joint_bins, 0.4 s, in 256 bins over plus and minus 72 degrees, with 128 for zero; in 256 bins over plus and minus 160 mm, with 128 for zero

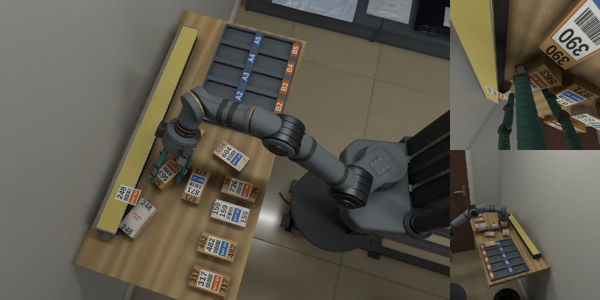R joints -39 56 47 53 10 81 -9, 737 94 -14, 36 43 -83, -53 -63 -56, 80. Torso joints 607. Camera 516 374 1028, 3 -34 -94, -99 -10 0

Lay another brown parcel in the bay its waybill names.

128 128 128 128 128 128 128 130 128
